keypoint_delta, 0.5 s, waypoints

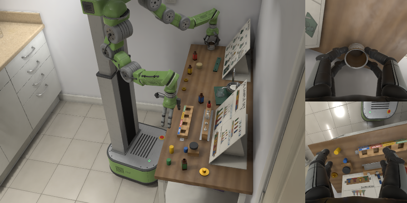R 31 1179 1224, 0 100 0, 40 0 92, 126, tips 18 -74 147, 18 74 147, -18 74 147, -18 -74 147. L 386 1304 2149, 0 100 0, -99 0 -14, 38, tips 19 27 146, 18 -27 146, -18 -29 147, -18 30 146. Base. Camera 1350, -4 66 75, 100 6 0

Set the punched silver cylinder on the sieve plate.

R500500500 L501471488516500503483500497t500488497i500515496m500518495r500481495 B500500500
